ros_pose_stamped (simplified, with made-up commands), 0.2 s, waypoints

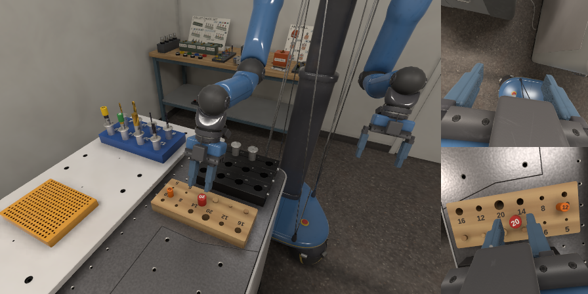R 683 -193 993, 38 1 -92, 2 -100 0, 37. L 377 240 1013, 37 0 -93, 1 -100 0, 94. Base. Camera 1068 40 1449, -73 -33 -60, -42 91 1
right_pose: {position: {x: 0.6828, y: -0.1930, z: 0.9933}, orientation: {x: -0.981, y: -0.011, z: -0.194, w: 0.001}}
right_gripper: {position: 0.0374}
left_pose: {position: {x: 0.3769, y: 0.2401, z: 1.0125}, orientation: {x: 0.982, y: 0.003, z: 0.191, w: 0.000}}
left_gripper: {position: 0.0940}
base: {forward: 0.0000, left: 0.0000, turn_left: 0.000}

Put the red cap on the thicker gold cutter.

right_pose: {position: {x: 0.6834, y: -0.1923, z: 0.9690}, orientation: {x: -0.981, y: -0.019, z: -0.194, w: 0.003}}
left_pose: {position: {x: 0.3767, y: 0.2400, z: 1.0126}, orientation: {x: 0.982, y: 0.003, z: 0.191, w: 0.000}}
base: {forward: -0.0001, left: -0.0001, turn_left: 0.000}
